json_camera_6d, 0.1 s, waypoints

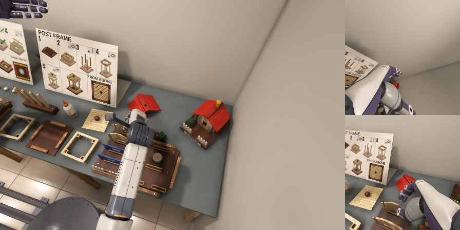R -187 36 752, -55 32 77, 29 -79 54, 18, tips 15 30 124, 23 63 125, 6 64 125, -10 41 66, -21 39 60. L -372 -278 441, 94 30 -18, -32 55 -77, 96, tips 15 12 123, 21 -106 124, 4 -106 125, -13 -107 122, -28 -104 102. Base. Camera 766, 3 -55 -83
{"right": {"position": [-0.187, 0.036, 0.752], "rotation": [-0.785, -0.518, -0.340, 0.289, -0.792, 0.538], "gripper": 0.018, "thumb": [0.015, 0.030, 0.124], "index": [0.023, 0.063, 0.125], "middle": [0.006, 0.064, 0.125], "ring": [-0.010, 0.041, 0.066], "little": [-0.021, 0.039, 0.060]}, "left": {"position": [-0.372, -0.278, 0.441], "rotation": [0.129, -0.783, -0.609, -0.325, 0.547, -0.772], "gripper": 0.096, "thumb": [0.015, 0.012, 0.123], "index": [0.021, -0.106, 0.124], "middle": [0.004, -0.106, 0.125], "ring": [-0.013, -0.107, 0.122], "little": [-0.028, -0.104, 0.102]}, "base": [0.000, 0.000, 0.000]}

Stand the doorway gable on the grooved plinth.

{"right": {"position": [-0.187, 0.042, 0.761], "rotation": [-0.785, -0.518, -0.340, 0.292, -0.793, 0.534], "gripper": 0.019, "thumb": [0.015, 0.031, 0.124], "index": [0.023, 0.063, 0.125], "middle": [0.006, 0.063, 0.125], "ring": [-0.010, 0.041, 0.066], "little": [-0.021, 0.039, 0.060]}, "left": {"position": [-0.372, -0.278, 0.441], "rotation": [0.129, -0.783, -0.609, -0.324, 0.547, -0.772], "gripper": 0.096, "thumb": [0.015, 0.012, 0.123], "index": [0.021, -0.106, 0.124], "middle": [0.004, -0.106, 0.125], "ring": [-0.013, -0.107, 0.122], "little": [-0.028, -0.104, 0.102]}, "base": [0.000, 0.000, 0.000]}
